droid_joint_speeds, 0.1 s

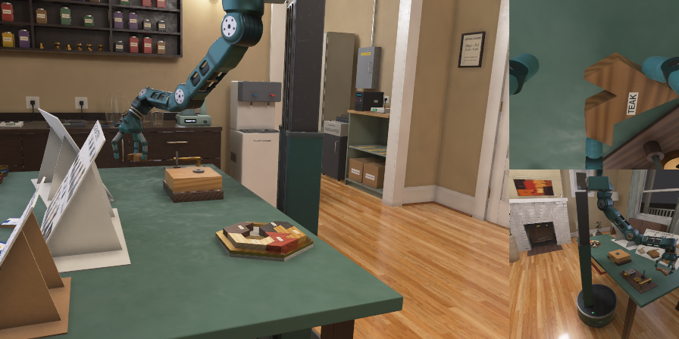R joints 48 44 50 39 -82 106, 498 -358 77, 0 0 -100, -90 -43 0, 101, tips 0 -61 152, 48 27 153, -52 30 152. Torso joints 731. Base. Camera 145 1429 386, -8 -98 -20, -100 8 3

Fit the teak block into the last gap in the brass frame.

[0.00, -0.01, 0.01, 0.00, -0.01, 0.00, 0.42, 0.000, 0.000, 0.000, 0.000, 0.000, 0.000, 0.000, 0.000, 0.000, 0.081, 0.000, 0.000, 0.00]
